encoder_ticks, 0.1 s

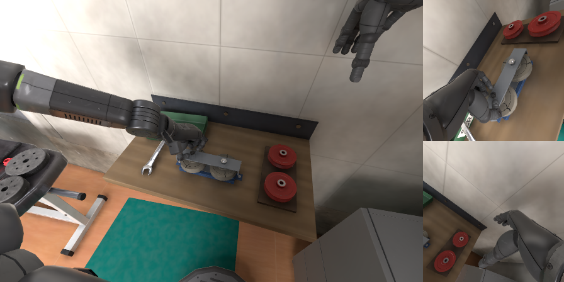R joints 115 37 -73 99 -99 101 -120, 473 -160 1264, 0 0 -100, 100 0 0, 96, tips 15 -12 123, 21 106 124, 4 106 125, -13 107 122, -28 104 102. L joints 120 51 -139 121 61 -28 49, 430 158 949, 0 0 -100, -80 60 0, 15, tips 17 -25 107, 17 -69 108, 6 -43 74, -10 -40 66, -22 -39 59. Torso joints 321. Base. Head 14 46. Camera 81 -1 1415, 66 18 -73, 24 -97 -2
3362,2464,1212,3174,918,3193,678,96,15,-12,123,21,106,124,4,106,125,-13,107,122,-28,104,102,3411,2629,470,3426,2744,1730,2605,15,17,-25,107,17,-69,108,6,-43,74,-10,-40,66,-22,-39,59,321,0,0,2048,2207,2570

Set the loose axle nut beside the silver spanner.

3362,2463,1212,3174,918,3194,679,96,15,-12,123,21,106,124,4,106,125,-13,107,122,-28,104,102,3467,2587,383,3387,2963,1851,2325,16,17,-26,107,17,-69,108,7,-43,74,-10,-40,66,-22,-39,59,321,0,0,2048,2207,2570
